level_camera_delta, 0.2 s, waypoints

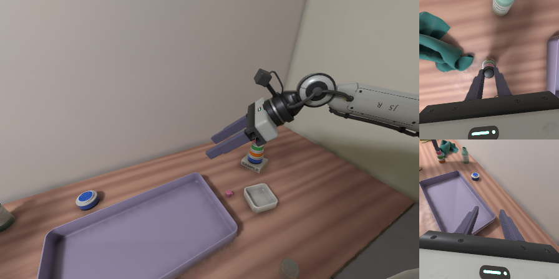R 13 280 381, -75 65 16, 21 0 98, 58. L -574 384 88, 0 100 0, 91 0 41, 27. Base. Camera 483, 0 56 83, 100 0 0

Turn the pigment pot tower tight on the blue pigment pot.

R499500500500500500500 L499507499500510500474 B500500500
